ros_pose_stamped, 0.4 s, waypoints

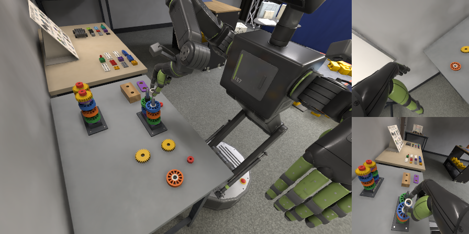R 451 -141 195, 39 -10 -91, -24 -97 0, 10, tips 15 28 124, 16 61 125, 7 44 67, -10 40 60, -20 38 54. L 417 326 309, 0 0 -100, -100 0 0, 96, tips 15 12 123, 21 -106 124, 4 -106 125, -13 -107 122, -28 -104 102. Base. Camera 669 310 565, -42 -57 -71, -84 53 7
right_pose: {position: {x: 0.4511, y: -0.1413, z: 0.1953}, orientation: {x: 0.971, y: -0.116, z: 0.205, w: 0.026}}
right_gripper: {position: 0.0099}
right_thumb: {thumb_x: 0.0149, thumb_y: 0.0279, thumb_z: 0.1239}
right_index: {index_x: 0.0156, index_y: 0.0613, index_z: 0.1250}
right_middle: {middle_x: 0.0066, middle_y: 0.0443, middle_z: 0.0669}
right_ring: {ring_x: -0.0096, ring_y: 0.0401, ring_z: 0.0599}
right_little: {little_x: -0.0203, little_y: 0.0383, little_z: 0.0542}
left_pose: {position: {x: 0.4174, y: 0.3256, z: 0.3090}, orientation: {x: 0.707, y: -0.707, z: 0.000, w: 0.002}}
left_gripper: {position: 0.0960}
left_thumb: {thumb_x: 0.0151, thumb_y: 0.0120, thumb_z: 0.1231}
left_index: {index_x: 0.0211, index_y: -0.1056, index_z: 0.1242}
left_middle: {middle_x: 0.0040, middle_y: -0.1062, middle_z: 0.1253}
left_ring: {ring_x: -0.0125, ring_y: -0.1069, ring_z: 0.1215}
left_little: {little_x: -0.0281, little_y: -0.1044, little_z: 0.1022}
base: {forward: 0.0000, left: 0.0000, turn_left: 0.000}

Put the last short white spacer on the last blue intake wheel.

right_pose: {position: {x: 0.4530, y: -0.1410, z: 0.1650}, orientation: {x: 0.971, y: -0.116, z: 0.206, w: 0.027}}
right_gripper: {position: 0.0000}
right_thumb: {thumb_x: 0.0155, thumb_y: 0.0339, thumb_z: 0.1225}
right_index: {index_x: 0.0165, index_y: 0.0548, index_z: 0.1231}
right_middle: {middle_x: 0.0063, middle_y: 0.0442, middle_z: 0.0676}
right_ring: {ring_x: -0.0098, ring_y: 0.0404, ring_z: 0.0596}
right_little: {little_x: -0.0196, little_y: 0.0382, little_z: 0.0542}
left_pose: {position: {x: 0.4173, y: 0.3265, z: 0.3088}, orientation: {x: 0.707, y: -0.707, z: 0.000, w: 0.002}}
base: {forward: -0.0001, left: -0.0002, turn_left: 0.000}
